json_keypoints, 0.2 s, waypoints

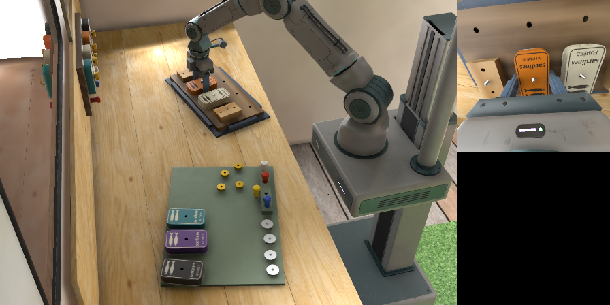R 478 -445 42, 0 0 -100, -29 96 0, 59. Base. Camera 767 1180 1174, -17 -73 -66, -97 24 -1
{"arm": {"points": [478.5, -445.1, 162.2, 489.8, -483.4, 42.3, 466.9, -407.5, 42.1]}, "base": [0.0, 0.0, 0.000]}

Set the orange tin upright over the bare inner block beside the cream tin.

{"arm": {"points": [478.3, -445.1, 161.7, 491.5, -489.6, 41.8, 464.9, -401.3, 41.6]}}
